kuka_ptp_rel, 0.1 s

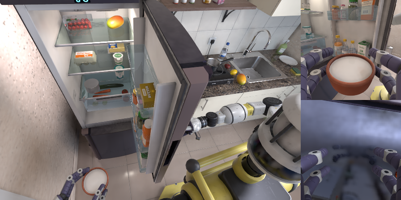R joints 72 44 -96 128 -4 2 62, 476 111 39, 4 99 -11, -18 11 98, 129, tips 29 -78 235, 29 77 235, -29 78 235, -29 -78 235. L joints -39 33 67 114 -41 92 -157, 310 637 80, 52 -85 -10, -85 -52 0, 100, tips 29 63 234, 29 -62 234, -29 -75 234, -29 75 234. Torso joints 579. Camera 35 468 1023, 59 -26 -76, -33 -94 6

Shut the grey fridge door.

R: PTP_REL {A1 0.36, A2 -0.57, A3 -0.27, A4 0.00, A5 0.13, A6 -0.87, A7 0.09}
R: GRIP(129.6)
L: GRIP(100.3)
